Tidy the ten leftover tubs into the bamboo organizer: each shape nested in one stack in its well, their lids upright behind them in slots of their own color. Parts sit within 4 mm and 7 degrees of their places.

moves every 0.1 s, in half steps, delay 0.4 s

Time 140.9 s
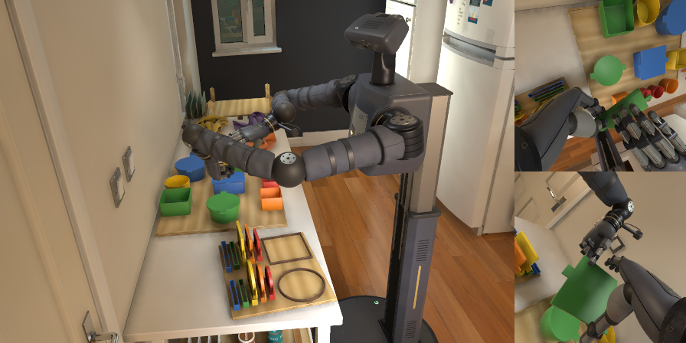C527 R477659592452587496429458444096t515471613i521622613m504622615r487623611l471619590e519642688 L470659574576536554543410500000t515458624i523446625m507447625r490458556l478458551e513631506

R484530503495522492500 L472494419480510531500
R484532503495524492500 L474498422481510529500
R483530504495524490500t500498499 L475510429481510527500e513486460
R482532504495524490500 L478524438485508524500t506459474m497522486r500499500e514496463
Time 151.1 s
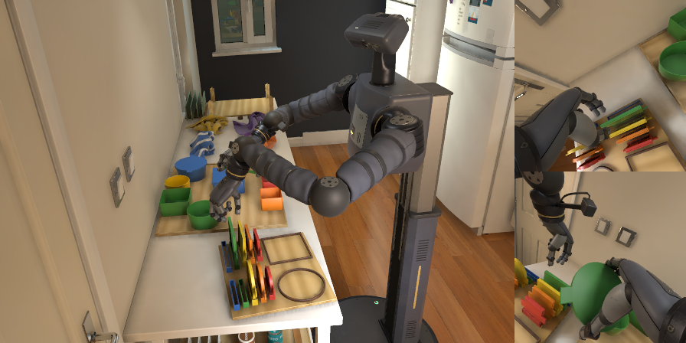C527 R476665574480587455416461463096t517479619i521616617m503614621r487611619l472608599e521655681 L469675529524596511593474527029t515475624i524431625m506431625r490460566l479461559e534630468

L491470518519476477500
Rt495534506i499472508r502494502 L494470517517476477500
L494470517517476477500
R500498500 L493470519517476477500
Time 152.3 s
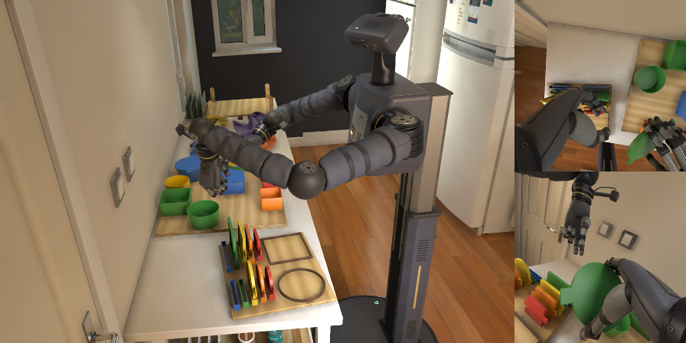C527 R477664573480586454417460461096t515479619i522616618m504614621r488612620l472608599e521655682 L464654542546559566542420543030t515475624i524430625m506430625r490460566l478461559e522627483

L518508543508490490500
L516512538
L511510521
hold
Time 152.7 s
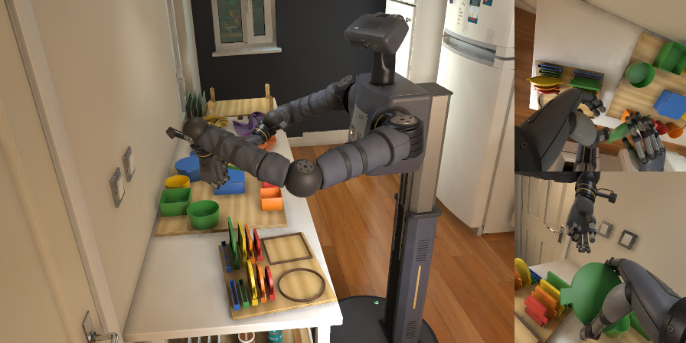C527 R477664573480586454417460461096t515479619i522616618m504614621r488612620l472608599e521655682 L464649549542544580521410538030t515475624i524430625m506430625r490460566l478461559e520627486

hold
hold
L507504511
L512510524
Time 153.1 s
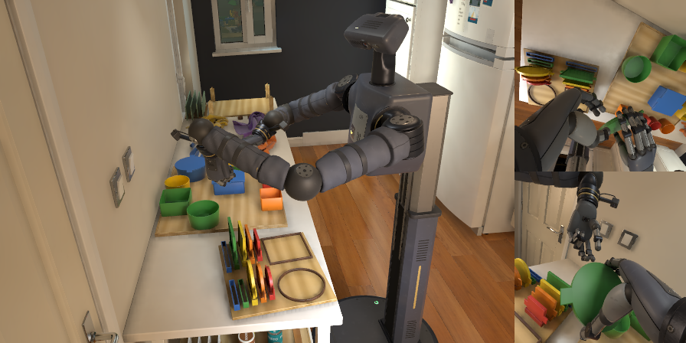C527 R477664574480586454417460461096t515479619i522616618m504614621r488611620l472608599e521655682 L467651556540541582518409536030t515475624i524430625m506430625r490460566l478461559e520630487

L514514531498500499500
L515514529
L514512525501500498500
L512508519501500498500
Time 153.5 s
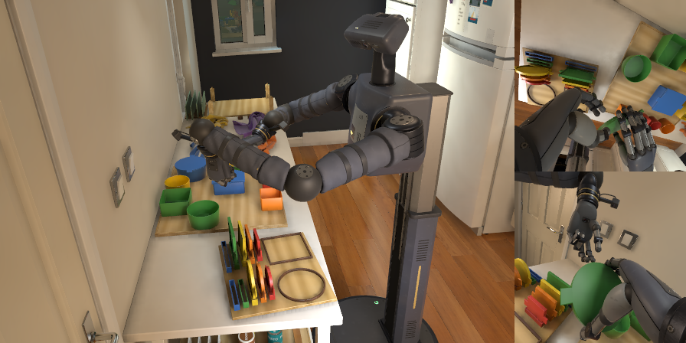C527 R477664573480586454417460461096t515479619i522616618m504614621r488611620l472608599e521655682 L468652557540541582518409536030t515475624i524430625m506430625r490460566l478461559e520630486

L506504513
hold
hold
Lt500497500i500502500m500504500
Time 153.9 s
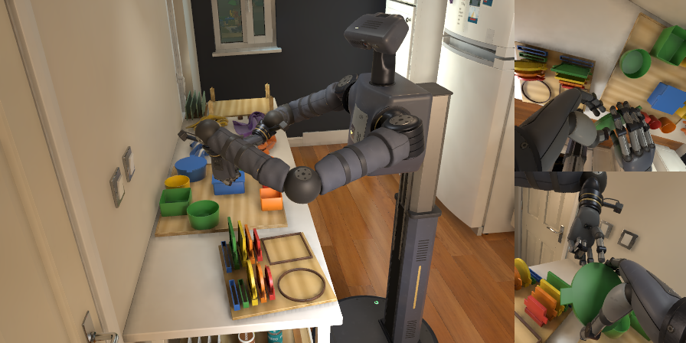C527 R477664574480586454417460461096t515479619i522616618m504614621r488611620l472608599e521655682 L471655563541540582517409537030t515475624i524430625m506430625r490460566l478461559e520633488

Lt500496500i500503500
Lm500504500
Lt500497500i500503500m500505500
Lt500497500i500503500
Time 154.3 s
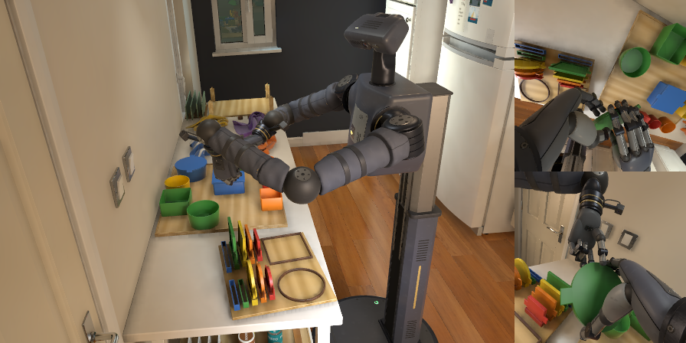C527 R477664574480586454417460461096t515479619i522616618m504614621r488611620l472608599e521655682 L471655564541541582517409537030t515475624i524430625m506431625r490460566l478461559e520633488

Lm500505500
Lt500497500i500503500m500505500
Lt500497500i500503500m500505500
Lm500505500
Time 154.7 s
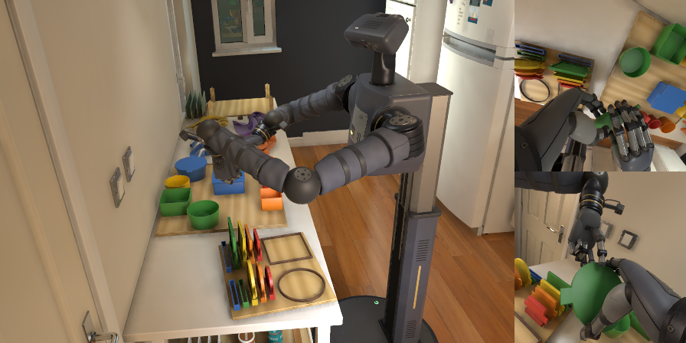C527 R477664573480586454417460461096t515479619i522616618m504614621r488611620l472608599e521655682 L471655564541540582517409537021t515471624i524434625m506436625r490460566l478461559e520633488

Lt500497500i500503500m500505500
Lt500497500i500503500m500505500
Lt500497500i500503500m500505500
Lt500497501i500503501m500501500
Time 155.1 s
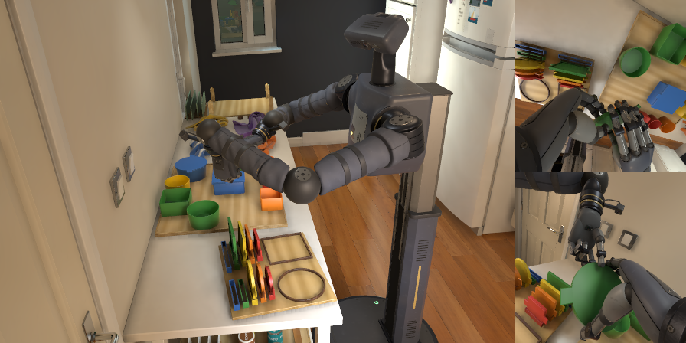C527 R477664573480586454417460461096t515479619i522616618m504614621r488611620l472608599e521655682 L471655564541541582517409537013t515468624i524438625m506442625r490460566l478461559e520633488

Lt500497501i500503501m500499500
Lt500496500i500504500
Lt500494500i500506500
Lt500497500i500506500
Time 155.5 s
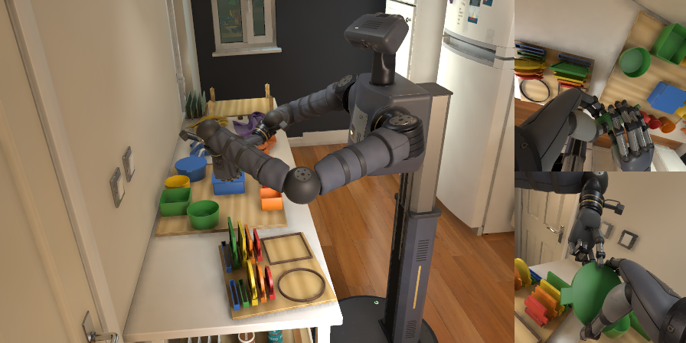C527 R477664573480586454417460461096t515479619i522616618m504614621r488611620l472608599e521655682 L471655564541541582517409537005t515464624i524441625m506447626r490460566l478461559e520633488

Lt501491497i499504498m500505497
Lt503475488i497511494m499513493r500500498l501500498
Lt505460477i495518490m498519489r500500497
Lt506458473i495521489m497521487l501500497
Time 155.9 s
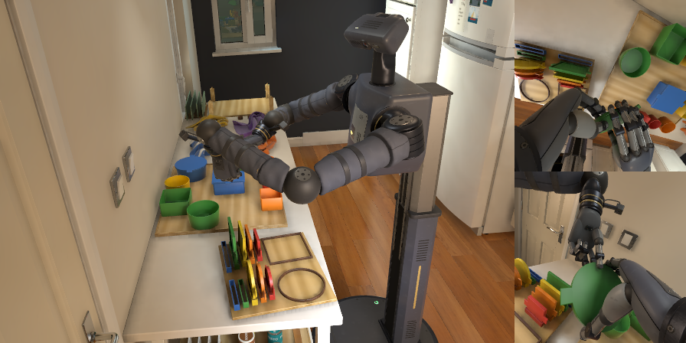C527 R477664574480586454417460461096t515479619i522616618m504614621r488611620l472608599e521655682 L471655564541540582517409537001t515461625i524445626m506445626r490460566l478461559e520633488

Lr500500497
Li497521489r500500497l500500498
Lt507460474r500500497l500500498
Lr500500497l500500498
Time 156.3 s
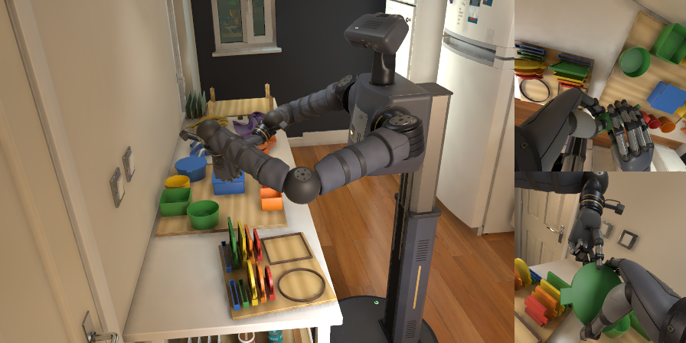C527 R477664573480586454417460461096t515479619i522616618m504614621r488611620l472608599e521655682 L471655564541540582517409537000t515458624i522446625m507447625r490460564l479461557e520633488

hold
Li495520489r500499497l500499498
Rt498534506m501483503
hold
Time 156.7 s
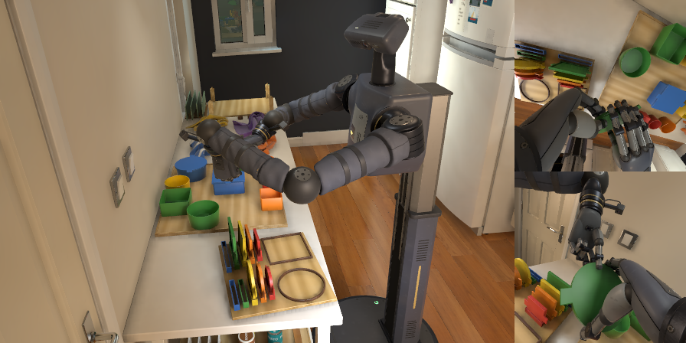C527 R477664573480586454417460461096t515479619i522616618m504614621r488611620l472608599e521655682 L471655564541541582517409537000t515458624i524447625m507447625r490460560l479460554e520633488

Li496520490r499499498l500499498
hold
Rt500529507i498478507m501487503r501495501
Rt499508503i499493503m500496501r500498501 Lm497521487r500498499
Rt499499500i500501500m500501500r500501500l500501499
Rt499498498i500502498m500502498r500502499l500502498
Rt501498498i500502498m500503497r500503498l500504497
R500500500t503497497i500503497m500503496r500504497l500505497
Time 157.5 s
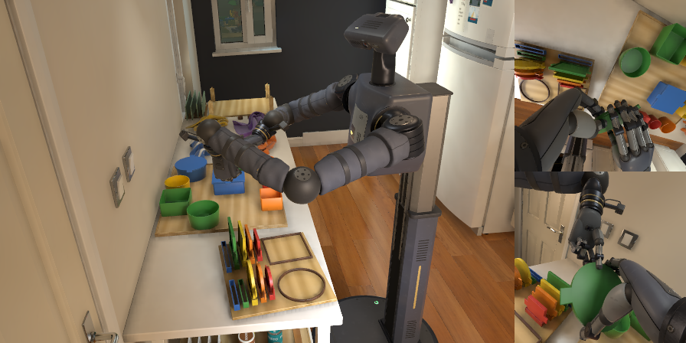C527 R477664573480586454417460461096t516479619i522616618m504614621r488611620l472608599e521655682 L471655564541541582517409537000t515458624i522446625m507447625r490459556l478459551e520633488

Rt498491493i499510492m500509493r500511491l499512490
Rt496492493m500510492r500509493
Rt496494494i499504497m500507495r500508493l499506494
Rt499499499i500498502m500502499r500504496l499502497
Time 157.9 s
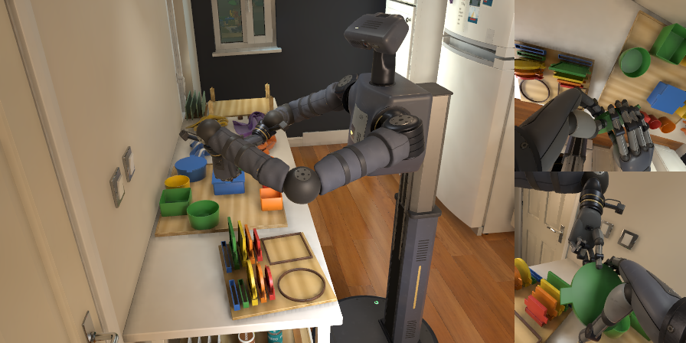C527 R477664573480586454417460461096t517475616i522620615m504617619r487614618l472611597e521655682 L471655564541541582517409537000t515458624i522446625m507447625r490457556l478459551e520633488

Rt501501501
Rr500501499
Rl500500501
hold
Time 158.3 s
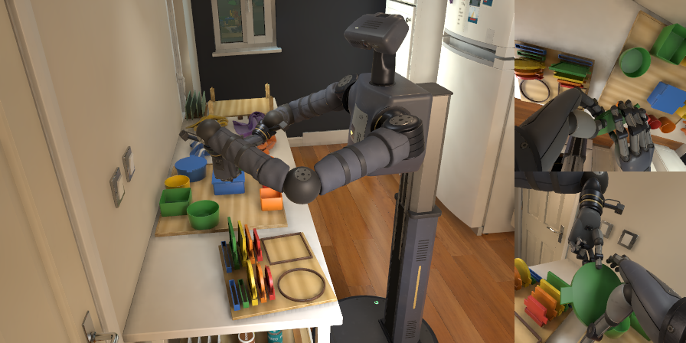C527 R477664573480586454417460461096t514466609i521628609m504627611r487625610l471621588e521655682 L471655564541541582517409537000t515458624i522446625m507447625r490457556l478459551e520633488

hold
R507480511l500500499
R507462526502498501500t500499499i500502498m500502498r500502499l499502497 L500502496
R502472548506488500500t500499498 L495510479499504502500
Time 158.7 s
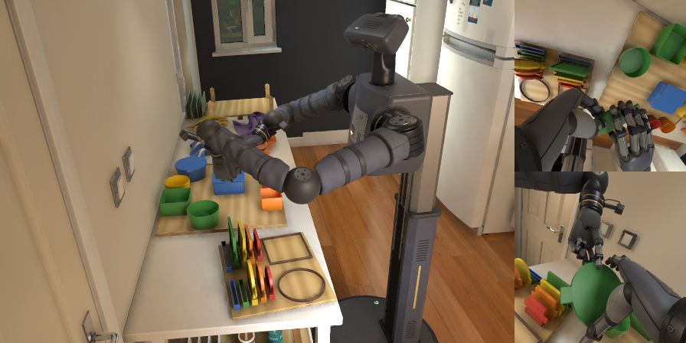C527 R477664573480586454417460461096t515467610i521625611m504626612r487626608l470622587e521655682 L471655564541541582517409537000t515458624i522446625m507447625r490457556l478459551e520633488

R491496565510478502500l500501499 L487520459496510505500t506461475i497521489
R478520575514474503500l500499501 L483516442492520510500
R471536577516470502500l500499501 L482506434489526513500
R470542576515468501500 L483502430487530517500i496519490
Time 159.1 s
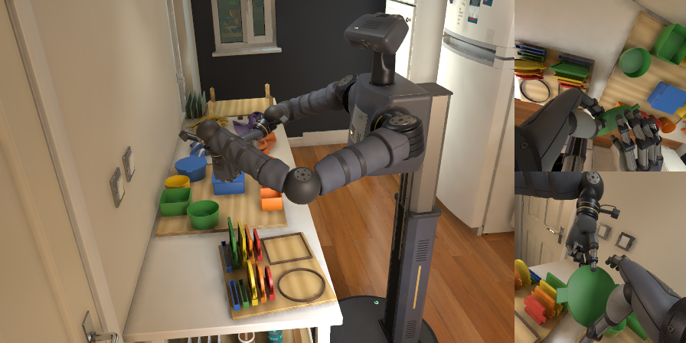C527 R478659577480587454418460459096t515467610i521626611m504627611r487627608l470622587e522652685 L471655563541541582517409537000t515458624i522446625m507447625r490457556l478459551e520633488

R472544575515470501500 L483502430489532517500
R472544575516470502500l500500501 L485502431487532517500
R472542575516468502500 L485500431487530517500e506474485
R472544575516468504500l500501500 L485502431487530517500
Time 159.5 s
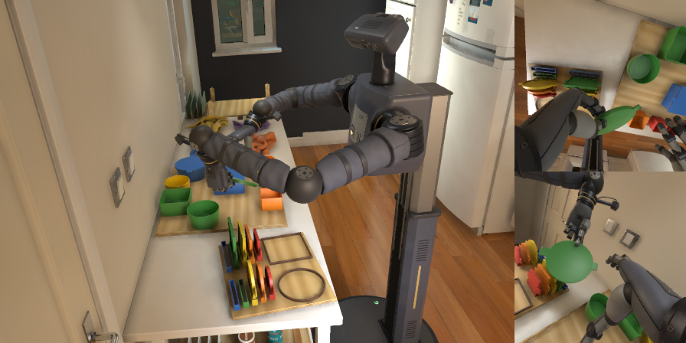C527 R473665594488591461429464439096t515466608i521627610m504628610r487628607l470622587e530642698 L468658550550549572530413539000t515458624i524447625m507447625r490457556l478459551e520632486

R473544573516468504500l500501499 L485500431487532517500
R473544573516468502500 L487502431487532517500
R473544573516468502500 L485500431489532517500
R473546573516468502500 L487502431490532515500
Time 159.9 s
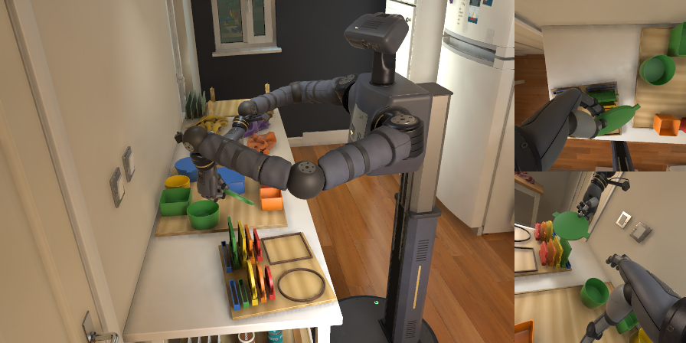C527 R467674611495595470445472421096t515466608i521627609m504628610r487628607l470622587e535637703 L465659534557562554550421537000t515458624i523446625m507447625r490457556l478459551e521627484

R473544573516468502500 L487504431487530517500
R473544573518468503500e474506478 L488508429487530517500
R473544573518468504500e469500476 L490514430488530515500
R473542571516470504500 L497532435491522512500
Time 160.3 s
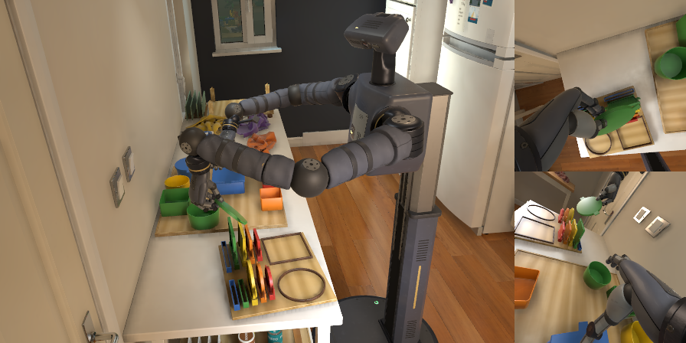C527 R461684627499598480466481408096t515466608i521627609m504628610r487628607l470623586e534640702 L462660518560573534567432529000t515458624i523446625m507447625r490457556l478459551e523624480

R476538566514472503500 L504550444495512507500
R481532551512478502500 L509558454499506504500
R487522536510486502500 L510560461e521522478
R493510519506492500500 L511560466e520520482
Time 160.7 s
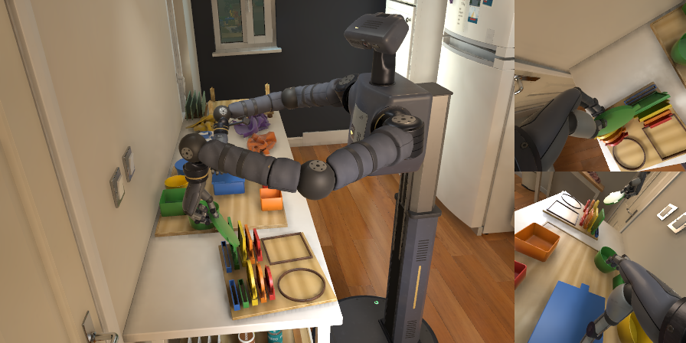C527 R455694644500600492490492401096t515466608i521627609m504628610r487628607l470623586e529642697 L459663502556582514580442518000t515458624i523446625m507447625r490457556l478459551e526623476

L510558467e516522487
L509550471e512520490
L506538477e509516493
L505520487e507506494
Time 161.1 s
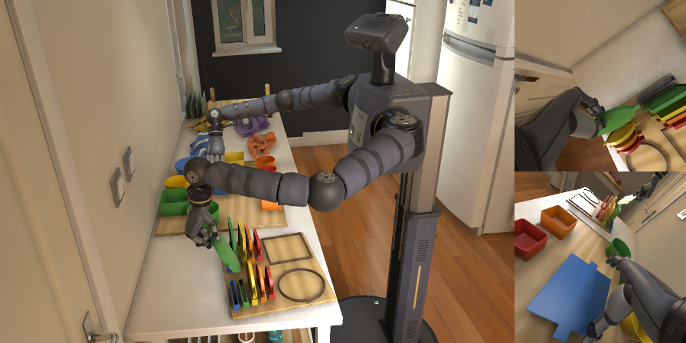C527 R451700654500600499504499400096t515466608i521627609m504628610r487628607l470623586e523642692 L461676492555583510582444515000t515458624i523446625m507447625r490457556l478459551e531628470

L501506496
hold
hold
hold
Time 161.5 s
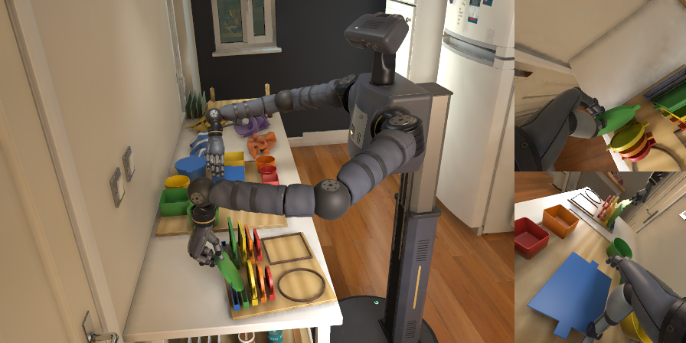C527 R451700654500600500505500400096t515466608i521627609m504628610r487628607l470623586e522642691 L463686486555583511582444515000t515458624i523446625m507447625r490457556l478459551e534632468

hold
R500514500 L503500503498504506500
R500528500 L507500505497506509500
R502534501 L509508503498504506500
R502534501 L510514502499502502500
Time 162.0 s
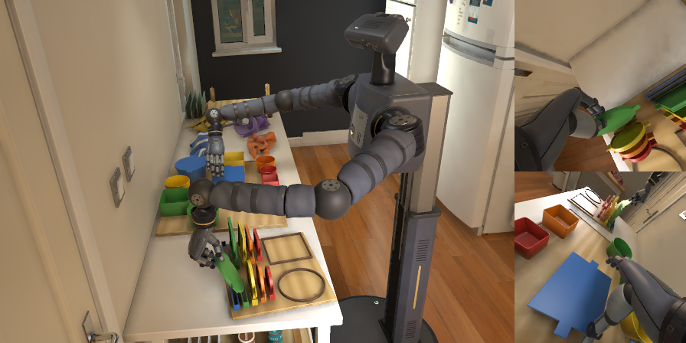C527 R451700654500600500505500400096t515466608i521627609m504628610r487628607l470623586e522642691 L462686486555583511582444516000t515458624i523446625m507447625r490457556l478459551e534632467

R500530500 L509516503t505461476i496520490m498522487
R500524500 L508514501
R500514500 L506512500
Rt500499499i500496504m500495504r500495504l501496504 L506508500i495517491m499521487
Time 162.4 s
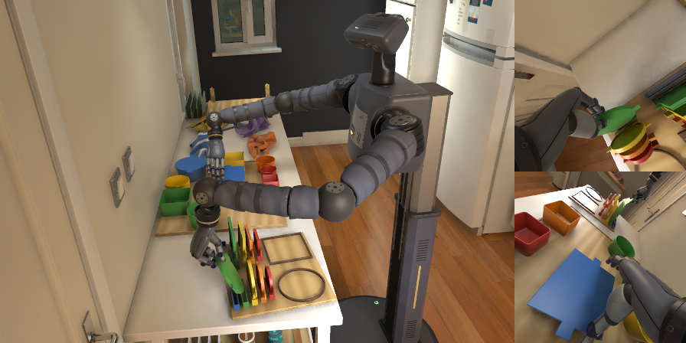C527 R451705654500600500505500400096t515466608i521627609m504628610r487628607l470623586e522644690 L464687487551586508584448514000t515458624i523446625m507447625r490457556l478459551e537633465

Ri500488509m500488509r500488509l502489511 L504506501
Rt500499499i500487509m500488509r500488509 Li494516492m499521487
Ri500492505m500488508r500489508l501491508 Lt505460475i494512495
Rt500505504i500499500m500503497r500499500l500499501
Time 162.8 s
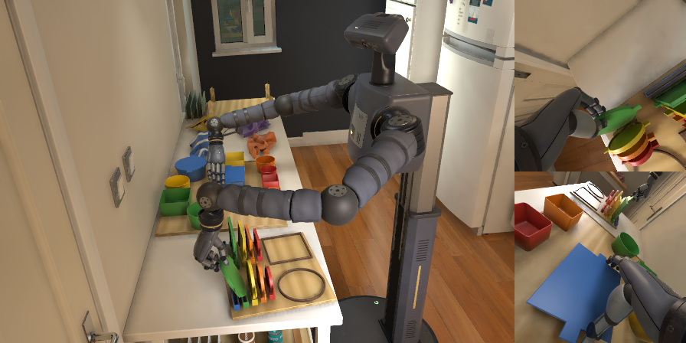C527 R451710654500600500505500400096t515465607i521627609m504628610r487628607l470623586e522647688 L465690487551586507584448514000t515458624i525447625m506447625r490457556l478459551e538634464

Rt500507506m500504496r500501499
Rt500510508i500498501m500502498r500499500l500500499 Lt506460475i493514493
Rr500501500l500498501
Rt500507504r500499500 Li494517491
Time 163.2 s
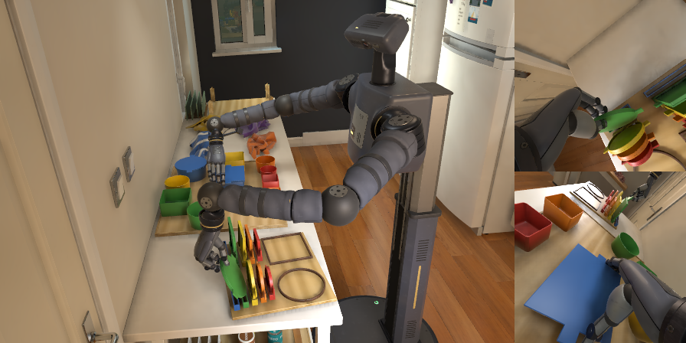C527 R451710654500600500505500400096t515463606i521619616m504616620r487617616l472612597e522647688 L465690487551586507585449514000t514459624i528449624m506447625r490457556l478459551e538634464

Rt500502500i499493503r501497501 Li497521489
Ri499491504m500496501r501495502
Rt501501500 Li494516492
Ri500490505m500495501 Li495518491
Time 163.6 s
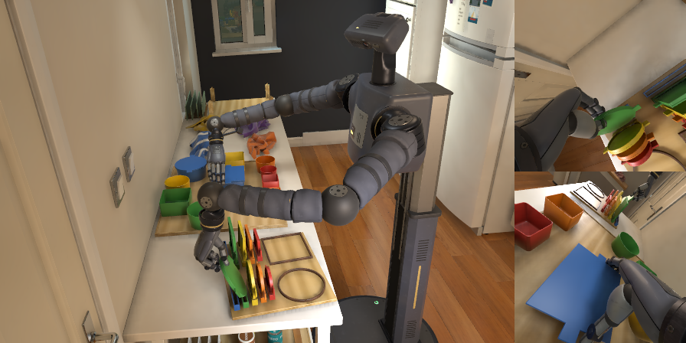C527 R451710655500600501505501400096t515470612i521622615m504620617r487620614l472611597e522646688 L465690487551586507585449514000t514458623i522446625m505447625r490457556l478459551e538634464

hold
Rt501503501i500490505m500494502r500495502 Li494516492
R502506494 Li495518491
R514506475i499488505m500493502 L500502500
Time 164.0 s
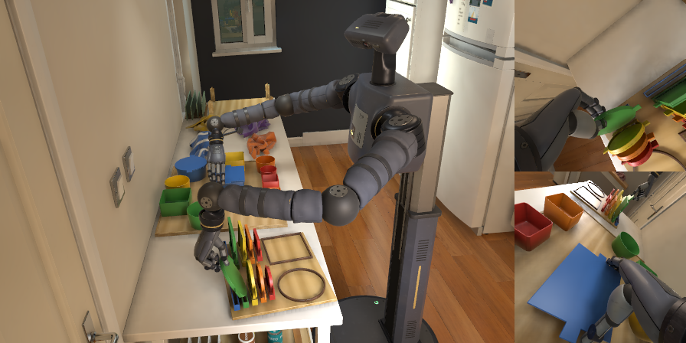C527 R451710654500600501505501400096t514471613i521622614m504621617r487621614l472611597e522646688 L465690487551586507585449514000t514458624i525447625m506447625r490457556l478459551e538634464

R528506453 L498498499500500500500i496520490
R540506434t500503501i500487506r501494502e520502520 L496498499498500506500
R546506423 L496498499497500514500
R545506419t498502500m501492502 L504498500494498521500
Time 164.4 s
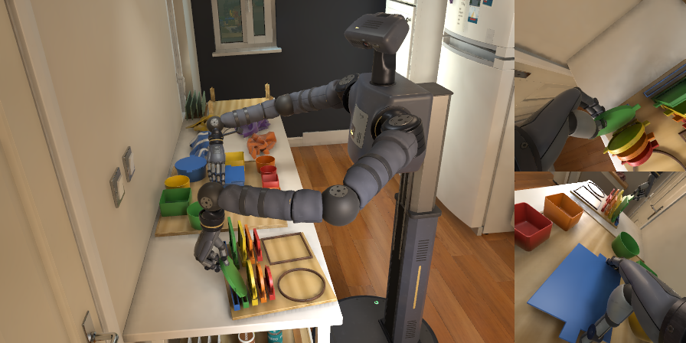C527 R451710654500600501505501400096t515471613i521622614m504620617r487620614l472611597e522646689 L465690487551586507585449514000t514458624i523446625m505447625r490457556l478459551e538634464

R542506415 L512494502494496528500
R533506412 L522492504494496534500
R523506408m500491503 L528490506494498534500
R515506407e479510471 L530492507494500532500
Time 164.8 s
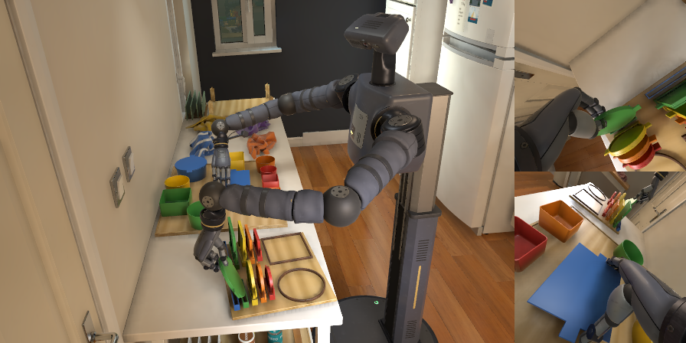C527 R458710642500600501505501400096t516472614i521622614m503620617r487620614l472611597e525646692 L465690487547588506587453514000t514458624i524447625m505447625r490457556l478459551e540634463

R509506407t495501500m501490504 L528494506495500530500
R504506408 L526498505495500526500
R504506410t497502500i500484507 L524500505496500522500
R505506423 L520502503497500518500
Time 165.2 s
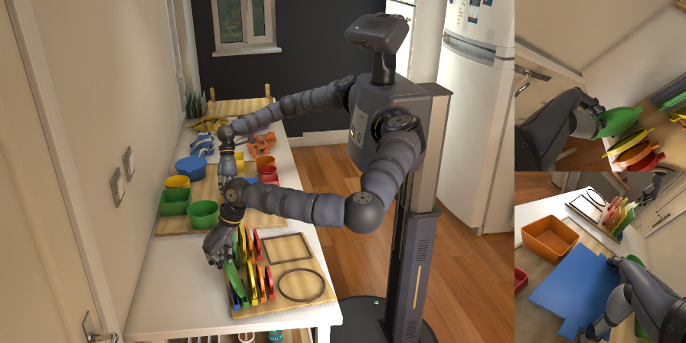C527 R465710623500600501505501400096t519474615i521623614m504621616r487621613l472611597e524649690 L468689487525597502595475519000t514458624i524446625m505447625r490457556l478459551e552634455

R504506437 L514504503499500515500
R503506452 L509508503
R502506465t501502500m500491502r500493503 L507512503500502500500
R501506479 L504510501500504496500
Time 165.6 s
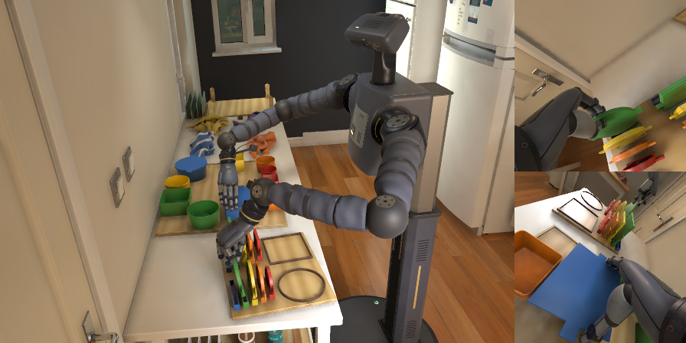C527 R466710604500600501505501400096t516473614i521622614m504620617r487621613l472611597e518651681 L474688489505600498598495519000t514458624i524446625m505447625r490457556l478459551e563634449

L504508501500504494500
hold
Rt498501500i499485507 L501502498t507461476i495519490
hold
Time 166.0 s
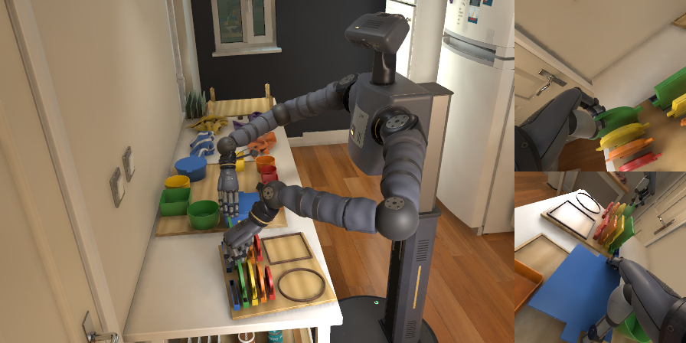C527 R467709594500600501505501400096t513472613i522621615m504620618r488620613l472611597e515652675 L476689489500600498598501519000t514458624i524446625m505447625r490457556l478459551e567634448

hold
hold
hold
R500500500500500500500
